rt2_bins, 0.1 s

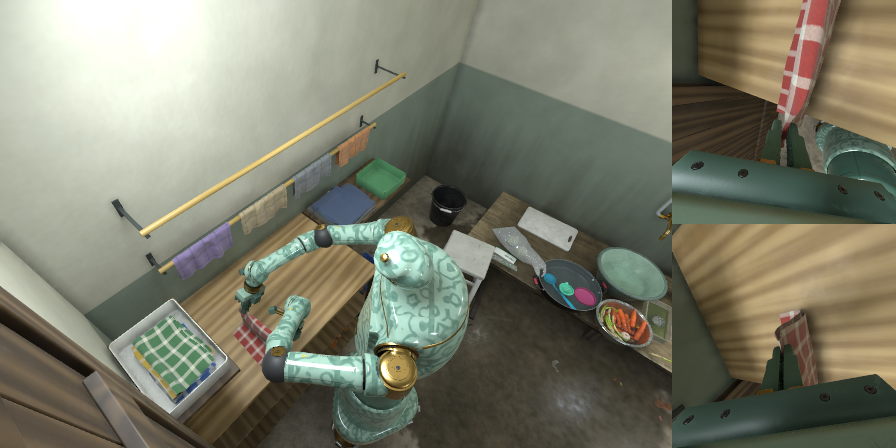R 597 -34 950, 25 34 -91, -48 -77 -42, 2. L 413 82 949, 24 34 -91, -48 -77 -41, 9. Base. Camera 190 571 2275, 7 -64 -76, -99 -15 4

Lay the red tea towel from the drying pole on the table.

0 125 123 122 128 128 128 255 125 122 123 128 128 128 243 128 128 128
